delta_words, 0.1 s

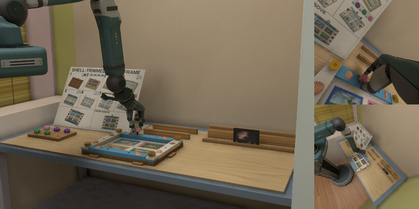R -90 392 1493, 4 100 0, 65 -2 76, 12, tips 15 28 124, 15 65 125, 7 45 63. Base. Camera 1259, 0 19 98, 100 1 0

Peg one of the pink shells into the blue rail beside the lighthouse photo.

R down 3 tipaway 0 close 12t502519494i503483494m500500500
